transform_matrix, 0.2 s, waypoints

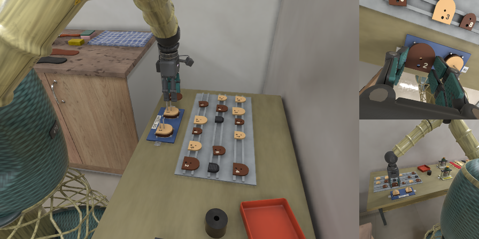R 564 227 107, 1 -1 -100, -29 -96 0, 52. Base. Camera 535 -573 591, 5 79 -61, 99 -10 -4
matrix: 0.957 -0.290 0.008 0.564 -0.290 -0.957 -0.006 0.227 0.009 0.004 -1.000 0.107; gripper: 0.052
base: 0.000 0.000 0.000

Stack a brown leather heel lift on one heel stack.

matrix: 0.957 -0.289 0.010 0.557 -0.289 -0.957 -0.006 0.229 0.011 0.003 -1.000 0.105; gripper: 0.046
